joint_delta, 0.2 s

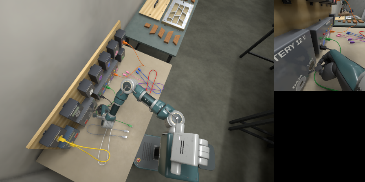R joints 88 34 -127 99 -139 90 15, 588 -242 75, 65 -9 -76, -15 -99 0, 0, tips 2 41 121, 17 60 125, 7 45 63, -10 43 56, -22 41 51. Torso joints 779. Base. Camera 318 34 1211, -2 -40 -91, -98 -16 9

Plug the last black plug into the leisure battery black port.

R499503499518497512512500t524535481i507462478m500500500r500500500l501499500 B500500500
